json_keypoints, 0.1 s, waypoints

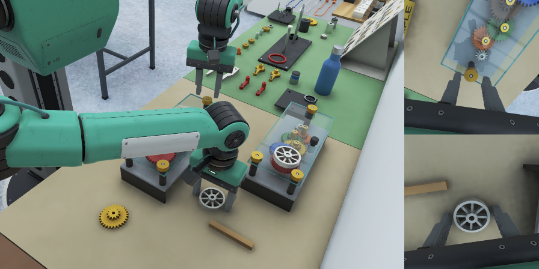R 657 -130 12, 0 0 -100, -100 -4 0, 70. L 513 69 132, 0 1 -100, -94 -34 -1, 35. Base. Camera 843 -570 605, -35 67 -65, 85 52 9
{"right": {"points": [657.7, -129.8, 132.1, 702.5, -128.1, 12.0, 612.5, -132.0, 12.2]}, "left": {"points": [512.1, 68.2, 252.0, 486.6, 59.6, 131.8, 538.5, 78.5, 132.1]}, "base": [0.0, 0.0, 0.000]}

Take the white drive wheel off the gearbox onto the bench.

{"right": {"points": [657.6, -129.1, 141.0, 702.6, -127.9, 20.9, 612.5, -132.1, 21.0]}, "left": {"points": [512.4, 68.1, 251.8, 486.8, 59.5, 131.7, 538.7, 78.4, 132.0]}, "base": [0.0, -0.7, 0.001]}
